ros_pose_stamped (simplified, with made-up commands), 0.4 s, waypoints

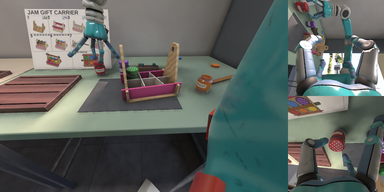R 564 -252 59, 3 23 -97, -99 16 0, 54, tips 0 -33 123, 96 0 109, 0 34 123, -93 0 111. L 389 -19 215, 18 -98 -1, 70 12 70, 91, tips 0 53 123, 52 0 123, 0 -52 123, -53 0 123. Base. Head -49 38. Camera 134 -65 184, 52 -60 -61, -75 -66 0
right_pose: {position: {x: 0.5642, y: -0.2516, z: 0.0593}, orientation: {x: -0.644, y: 0.756, z: 0.076, w: 0.086}}
right_gripper: {position: 0.0539}
right_thumb: {thumb_x: 0.0000, thumb_y: -0.0334, thumb_z: 0.1231}
right_index: {index_x: 0.0960, index_y: 0.0000, index_z: 0.1088}
right_middle: {middle_x: 0.0000, middle_y: 0.0339, middle_z: 0.1228}
right_ring: {ring_x: -0.0931, ring_y: 0.0000, ring_z: 0.1114}
left_pose: {position: {x: 0.3889, y: -0.0192, z: 0.2151}, orientation: {x: 0.628, y: 0.330, z: -0.211, w: 0.673}}
left_gripper: {position: 0.0913}
left_thumb: {thumb_x: 0.0000, thumb_y: 0.0526, thumb_z: 0.1229}
left_index: {index_x: 0.0523, index_y: 0.0000, index_z: 0.1231}
left_middle: {middle_x: 0.0000, middle_y: -0.0520, middle_z: 0.1230}
left_ring: {ring_x: -0.0531, ring_y: 0.0000, ring_z: 0.1231}
base: {forward: 0.0000, left: 0.0000, turn_left: 0.000}
head: {pan: -0.851, tilt: 0.655}

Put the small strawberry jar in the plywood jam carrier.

right_pose: {position: {x: 0.5649, y: -0.2513, z: 0.0466}, orientation: {x: -0.648, y: 0.752, z: 0.077, w: 0.090}}
right_gripper: {position: 0.0424}
right_thumb: {thumb_x: 0.0000, thumb_y: -0.0264, thumb_z: 0.1231}
right_index: {index_x: 0.0951, index_y: 0.0000, index_z: 0.1091}
right_middle: {middle_x: 0.0000, middle_y: 0.0284, middle_z: 0.1228}
right_ring: {ring_x: -0.0962, ring_y: 0.0000, ring_z: 0.1083}
left_pose: {position: {x: 0.3889, y: -0.0193, z: 0.2152}, orientation: {x: 0.628, y: 0.330, z: -0.211, w: 0.673}}
left_thumb: {thumb_x: 0.0000, thumb_y: 0.0535, thumb_z: 0.1230}
left_index: {index_x: 0.0520, index_y: 0.0000, index_z: 0.1229}
left_middle: {middle_x: 0.0000, middle_y: -0.0524, middle_z: 0.1229}
left_ring: {ring_x: -0.0532, ring_y: 0.0000, ring_z: 0.1231}
